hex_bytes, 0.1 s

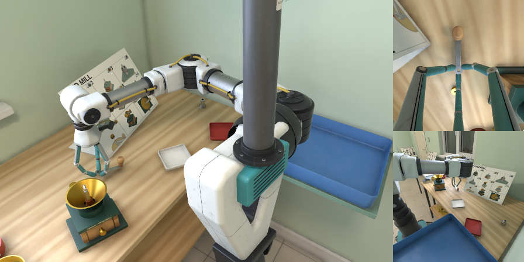R -342 753 733, 0 100 0, 9 0 -100, 16, tips 0 -14 198, 13 7 199, -12 7 198. Base. Camera 788, 0 61 79, 100 0 0

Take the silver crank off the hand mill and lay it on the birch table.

8087FA84E800800800FD2800800800800800800800800800800800800
